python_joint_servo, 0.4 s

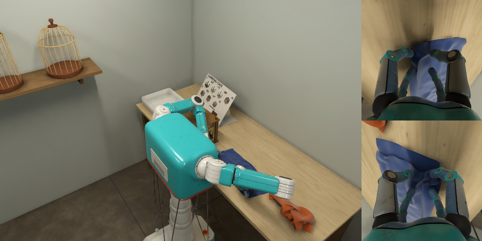R joints 69 64 -104 142 -152 74 153, 332 -244 31, 43 0 -90, -65 69 -31, 46, tips 0 -30 123, 29 0 123, 0 30 124, -30 0 123. L joints 77 32 -98 129 -138 87 166, 338 97 40, 44 1 -90, 62 72 32, 45, tips 0 30 123, 30 0 123, 0 -29 123, -29 0 123. Torso joints 451. Base. Camera -559 -982 1353, 41 70 -59, 85 -52 -2
right.servo_j([1.212, 1.111, -1.817, 2.472, -2.654, 1.287, 2.667])
right.gripper.move(0.046)
right.move_thumb(0.000, -0.030, 0.123)
right.move_index(0.029, 0.000, 0.123)
right.move_middle(0.000, 0.030, 0.124)
right.move_ring(-0.030, 0.000, 0.123)
left.servo_j([1.349, 0.562, -1.715, 2.258, -2.414, 1.527, 2.905])
left.gripper.move(0.045)
left.move_thumb(0.000, 0.030, 0.123)
left.move_index(0.030, 0.000, 0.123)
left.move_middle(0.000, -0.029, 0.123)
left.move_ring(-0.029, 0.000, 0.123)
torso.move(0.451)
base.move(0.000, 0.000, 0.000)

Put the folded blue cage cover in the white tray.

right.servo_j([0.993, 1.128, -1.555, 2.481, -2.626, 1.382, 2.507])
right.move_ring(-0.029, 0.000, 0.123)
left.servo_j([1.225, 0.581, -1.599, 2.269, -2.452, 1.618, 2.801])
left.move_thumb(0.000, 0.029, 0.123)
left.move_index(0.029, 0.000, 0.123)
torso.move(0.467)
